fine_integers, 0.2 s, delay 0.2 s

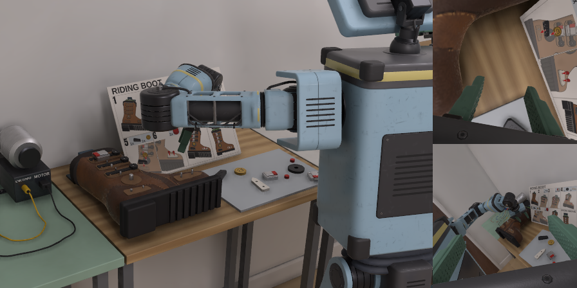R 343 -204 486, 12 99 -7, 93 -14 -35, 110. L 397 441 149, 7 29 -95, 97 -25 -1, 54. Base. Camera -1331 857 978, 87 -26 -42, -27 -96 5
34306,-20431,48571,-14917,-9060,-10065,11000,39676,44101,14936,-23182,-17877,-3458,5433,0,0,0

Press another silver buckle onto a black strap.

34328,-20434,48550,-14919,-9054,-10062,11000,38634,33282,13188,-26507,-13465,-3955,5433,2,1,0
